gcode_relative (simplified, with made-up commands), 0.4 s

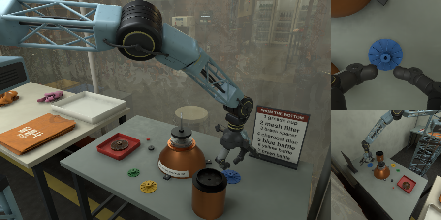R 426 -762 65, 1 0 -100, 69 -72 1, 26, tips 0 -26 158, 30 124 157, 0 23 160, -30 124 157. Camera -402 -689 693, 88 22 -42, 22 -97 -3

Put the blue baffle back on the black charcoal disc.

G91 G1 X0.8 Y0.3 Z-21.7 A0.0 B0.0 C0.0 S25.7
